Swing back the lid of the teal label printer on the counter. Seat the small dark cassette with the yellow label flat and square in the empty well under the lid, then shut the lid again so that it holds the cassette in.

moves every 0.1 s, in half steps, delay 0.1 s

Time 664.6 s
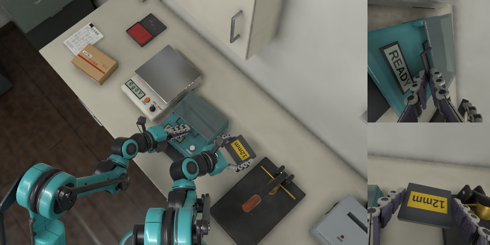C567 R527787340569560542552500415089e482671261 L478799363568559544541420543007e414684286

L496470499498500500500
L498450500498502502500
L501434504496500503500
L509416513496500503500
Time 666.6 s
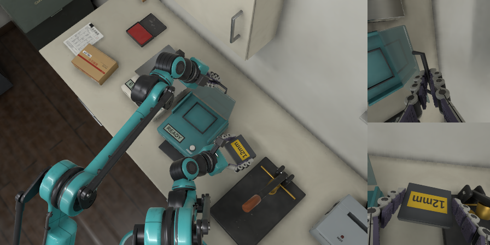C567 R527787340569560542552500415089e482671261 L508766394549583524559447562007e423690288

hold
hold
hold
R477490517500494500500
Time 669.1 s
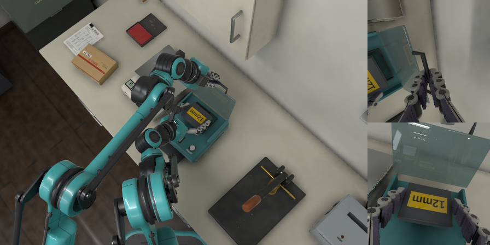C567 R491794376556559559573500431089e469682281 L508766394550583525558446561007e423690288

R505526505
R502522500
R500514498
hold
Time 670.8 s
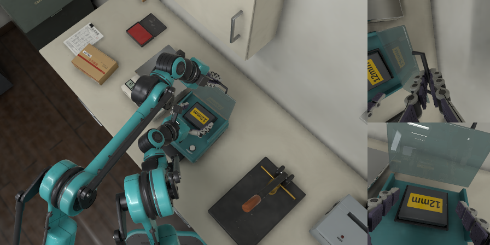C567 R492794375556559558572500431106e469683282 L508766394550583525558446561007e424690288

R576416398500512500500
R591424389500516498500
R597430388502518498503
R597432388502520498505
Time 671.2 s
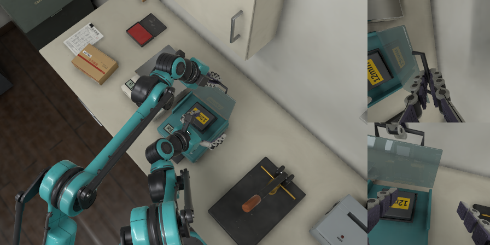C567 R503783361559559555568500427110e476672263 L508766394550583525558446561007e423690288

R593434391502520498500
R582442405502518498500
R563456425502516498500
R540470452
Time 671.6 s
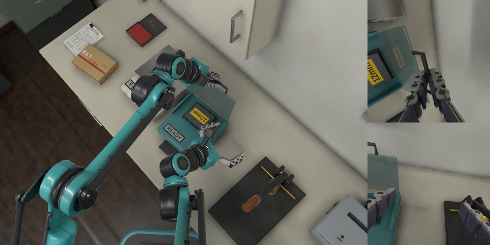C567 R520771342565559549560501420115e481666242 L508766394550583525558446561007e423690288

R519482474500508498500
hold
hold
hold
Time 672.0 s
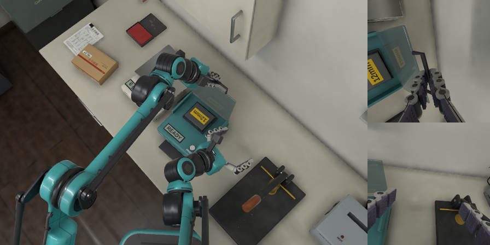C567 R524769337567559546556500417115e481665234 L508766394550583525558446561007e424690288

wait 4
R496496499
hold
hold
hold
L490492492502500498500
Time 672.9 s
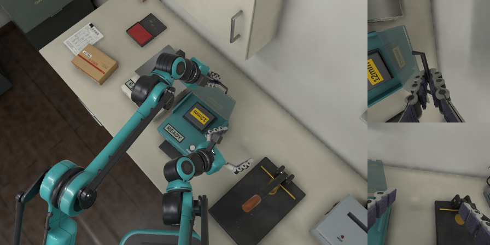C567 R523769338567559545556500417115e481665234 L508766394550583525558446561007e424690288

L483488485503500495500
R497496496 L470484469507500493500
L455484456510500490500
L441488438514500487500
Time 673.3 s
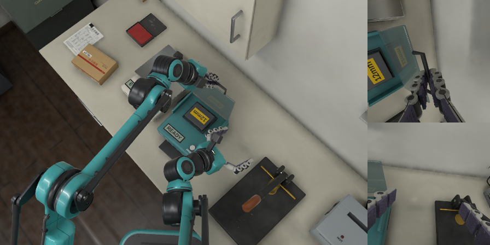C567 R524769338567559545556500417115e481665234 L507766393551582526557445560007e422687286

L429498426515500485500
L421512417517500484500
L419528416517500484500
L423546419517500484500
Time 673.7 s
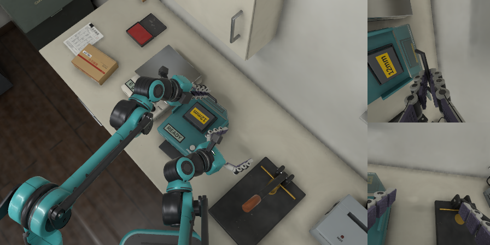C567 R523769337567559545556500417115e481665234 L496766382559574534552434555007e414677275

L429562426517500484500
L439574434514500487500
L447584445510500490500
L459586457
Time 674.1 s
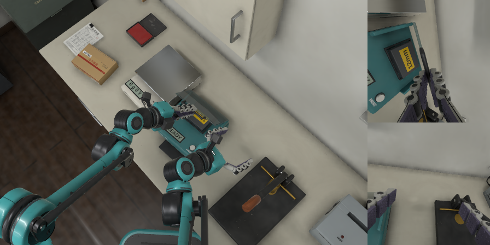C567 R523769337567559545556500417115e481665234 L485775370566563541544424547007e409674270

L469584467504502497500
L480572479
L487560486500500500500
L492544491500500500500
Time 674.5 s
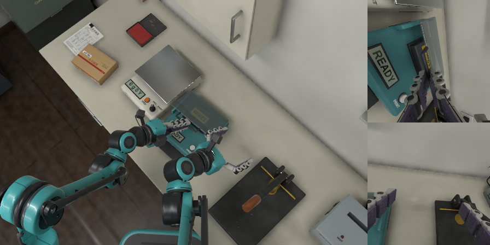C567 R523769338567559545556500417115e481665234 L479789364568559543541420544007e411679279

L495530495
L497518496
L497512496
L498506498
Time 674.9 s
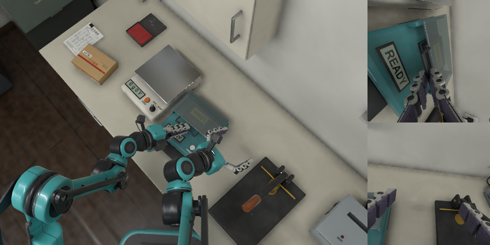C567 R523769338567559545556500417115e481665234 L478796363569558544541420543007e413682284

L498504498
L498502498500500500500
hold
L498500498
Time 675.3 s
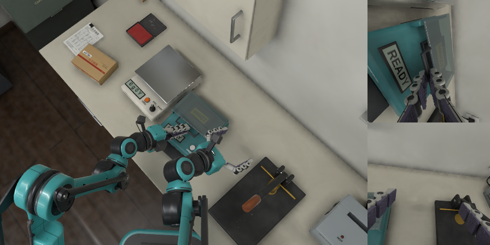C567 R523769337567558545556500417115e481665234 L478797363568559543541420543007e413683285

L498500498
L498502498
hold
L498500498
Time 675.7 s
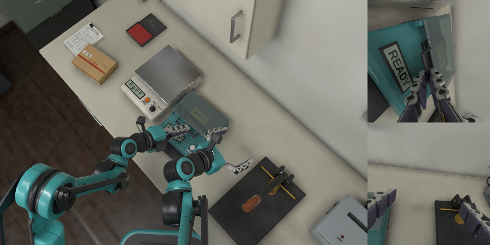C567 R523769337567559545556500417115e481665234 L478798363569558544541420543007e414684286

hold
hold
L498494498502500500500
hold
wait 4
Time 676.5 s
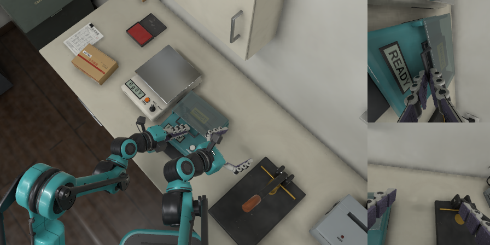C567 R523769337567559545556500417115e481665234 L478798363569558544541419543007e414684286

hold
hold
L498498498500500500515
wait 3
L495492495
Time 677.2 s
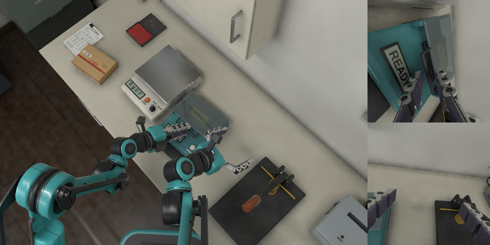C567 R523769337567558545556500417115e481665234 L478798363569558544541420543022e414684286

L481476485498500502500
L463452475498500502540
L449414467498500500540
L444382464500500500540
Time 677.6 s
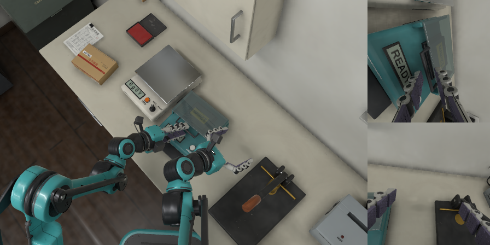C567 R523769338567559545556500417115e481665234 L476795362568559543542420544033e412681282

L449362465500500500540
L453364466502500500540
L465386474502500498532
L474416481
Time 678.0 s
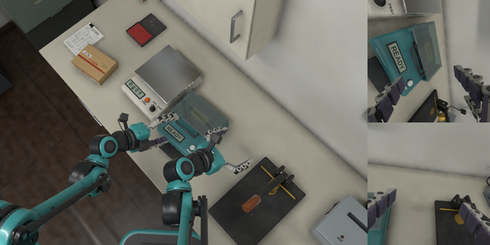C567 R523769337567558545556500417115e481665235 L468778357568560543542421544095e401669261

L486450490
hold
hold
hold
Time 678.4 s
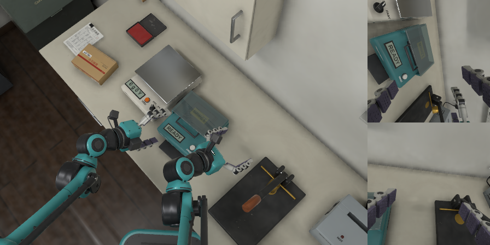C567 R523769337567558545556500417115e481665235 L464765354568559543542420544116e397666250

hold
hold
hold
hold
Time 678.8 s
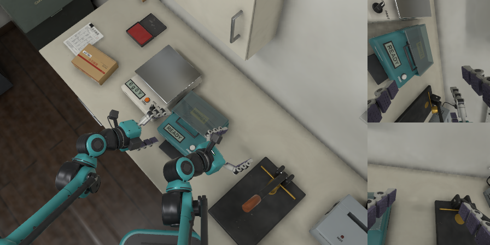C567 R523769337567558545556500417115e481665235 L464765354568559543541420544116e397666250

hold
hold
hold
hold
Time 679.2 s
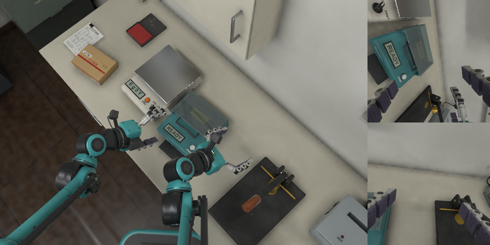C567 R523769337567558545556500417115e481665235 L464765354568559543541420544116e397666250

done
